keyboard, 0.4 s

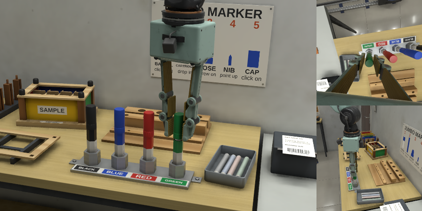R 56 377 929, 0 100 0, -85 0 52, 34. Camera 508, 1 33 94, 100 -2 0

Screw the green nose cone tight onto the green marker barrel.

> f2 q29
